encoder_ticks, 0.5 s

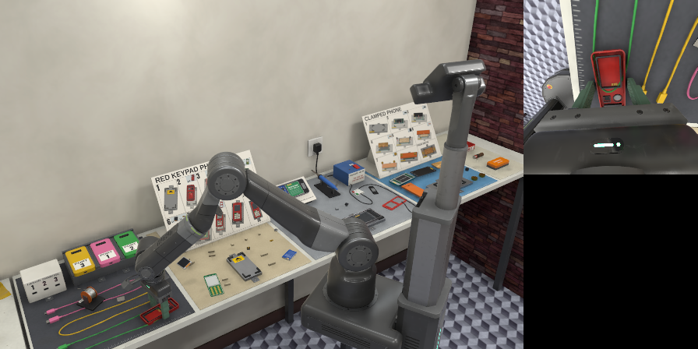R joints -36 61 69 0 50 -37, 579 299 837, 0 0 -100, 96 -29 0, 60. Torso joints 500. Base. Camera -327 1117 1931, 47 -75 -47, -86 -51 -3
1637,2742,2837,2047,2613,1626,60,500,0,0,2048

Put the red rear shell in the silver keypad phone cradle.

1637,2743,2835,2046,2615,1625,46,500,0,0,2048
